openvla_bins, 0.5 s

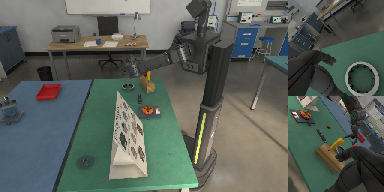R 226 -318 1728, 0 86 51, -90 23 -38, 81, tips 12 -10 103, 20 89 104, 5 89 105, -8 34 55, -19 34 49. L -145 -168 1690, 0 86 51, 69 37 -62, 81, tips 13 11 103, 20 -89 104, 5 -90 105, -8 -34 56, -18 -33 50. Base. Camera 854, 0 -86 -51

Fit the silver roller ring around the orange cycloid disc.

128 128 128 128 128 128 255 128 128 128 128 128 128 128 128 128 128 128 128 128 128 128 118 152 181 106 140 109 165 128 113 129 128 144 129 128 143 128 128 128 128 128 128 128 128 128 128
